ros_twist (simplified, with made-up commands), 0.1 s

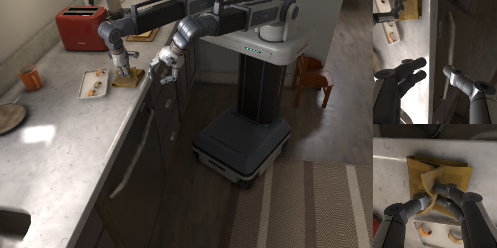R 651 -211 970, -28 -22 -94, 73 58 -35, 0, tips 0 -10 145, 12 6 146, -12 7 147. L 667 21 1040, 29 -49 -82, -42 70 -57, 27, tips 0 22 145, 12 -21 146, -12 -21 146. Camera 1281 789 1682, -51 -53 -68, -67 74 -7

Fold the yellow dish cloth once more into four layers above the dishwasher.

right_twist: {linear: {x: 0.011, y: 0.002, z: -0.013}, angular: {x: 0.00, y: 0.00, z: 0.00}}
right_gripper: {position: 0.000}
right_thumb: {thumb_x: 0.000, thumb_y: 0.000, thumb_z: 0.000}
right_index: {index_x: 0.000, index_y: 0.000, index_z: 0.000}
right_middle: {middle_x: 0.000, middle_y: 0.000, middle_z: 0.000}
left_twist: {linear: {x: 0.000, y: 0.000, z: 0.000}, angular: {x: 0.00, y: 0.00, z: 0.00}}
left_gripper: {position: 0.026}
left_thumb: {thumb_x: 0.000, thumb_y: 0.000, thumb_z: 0.000}
left_index: {index_x: 0.000, index_y: 0.000, index_z: 0.000}
left_middle: {middle_x: 0.000, middle_y: 0.000, middle_z: 0.000}
